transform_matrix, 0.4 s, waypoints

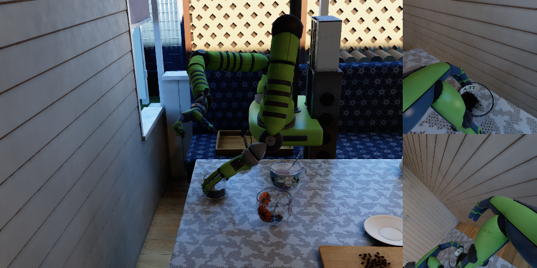R 376 514 179, -42 85 -31, 88 46 9, 112, tips 15 -22 143, 23 104 144, 6 104 144. L 303 673 47, 47 -40 -79, -64 -77 0, 93, tips 15 15 145, 23 -93 144, 6 -93 144. Camera 201 1884 724, 11 -92 -37, -99 -10 -5
right matrix: -0.225 0.881 -0.417 0.376 0.235 0.465 0.854 0.514 0.946 0.094 -0.311 0.179; gripper: 0.112; thumb: 0.015 -0.022 0.143; index: 0.023 0.104 0.144; middle: 0.006 0.104 0.144
left matrix: 0.602 -0.643 0.474 0.303 -0.507 -0.766 -0.395 0.673 0.617 -0.002 -0.787 0.047; gripper: 0.093; thumb: 0.015 0.015 0.145; index: 0.023 -0.093 0.144; middle: 0.006 -0.093 0.144

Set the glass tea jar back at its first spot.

right thumb: 0.015 -0.023 0.143; middle: 0.006 0.105 0.144
left matrix: 0.602 -0.643 0.474 0.303 -0.507 -0.766 -0.395 0.672 0.617 -0.002 -0.787 0.047; gripper: 0.076; thumb: 0.015 0.008 0.145; index: 0.023 -0.089 0.144; middle: 0.006 -0.080 0.144
